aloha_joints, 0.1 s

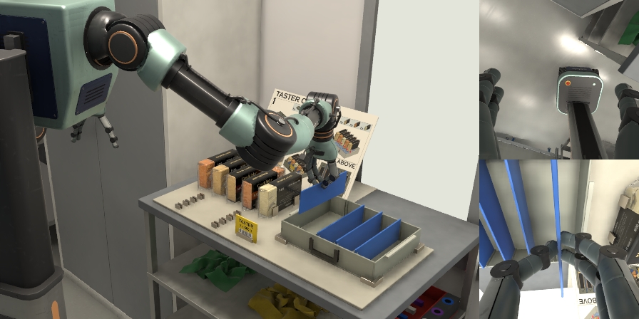R joints 1 55 87 55 -78 -71, 469 -543 171, 21 -1 -98, 35 93 6, 0, tips 0 -8 145, 12 7 146, -12 7 146. L joints 22 -4 88 -4 -110 90, 524 213 161, -1 0 -100, 0 -100 0, 126, tips 0 75 145, 12 -74 147, -12 -74 147. Torso joints 904. Base. Camera -911 -841 843, 86 33 -40, 36 -93 1
[0.378, -0.065, 1.538, -0.068, -1.921, 1.573, 1.00, 0.000, 0.075, 0.145, 0.012, -0.074, 0.147, -0.012, -0.074, 0.147, 0.022, 0.964, 1.521, 0.960, -1.354, -1.243, 0.00, 0.000, -0.008, 0.145, 0.012, 0.007, 0.146, -0.012, 0.007, 0.146, 0.904, 0.000, 0.000, 0.000]

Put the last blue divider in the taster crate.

[0.377, -0.064, 1.539, -0.067, -1.921, 1.573, 1.00, 0.000, 0.075, 0.145, 0.012, -0.074, 0.147, -0.012, -0.074, 0.147, 0.027, 0.942, 1.488, 0.941, -1.338, -1.243, 0.00, 0.000, 0.018, 0.129, 0.012, -0.012, 0.136, -0.012, -0.013, 0.136, 0.904, 0.000, 0.000, 0.000]
